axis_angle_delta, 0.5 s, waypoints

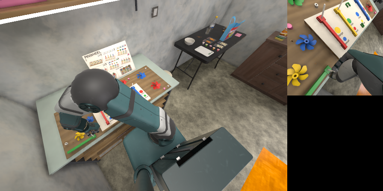R 291 377 68, -17 50 -85, 12 -84 -53, 0, tips 15 37 124, 16 58 125, 6 44 73. Base. Camera 1 139 751, 48 -27 -84, -49 -87 0

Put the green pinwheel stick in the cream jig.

position: 0.1 -0.1 2.1; rotation: -0.18 -0.97 0.18 0.1; thumb: 0.0 0.3 0.0; index: 0.0 -0.3 -0.1; middle: 0.0 0.0 -0.2
base: 0.0 0.0 0.0
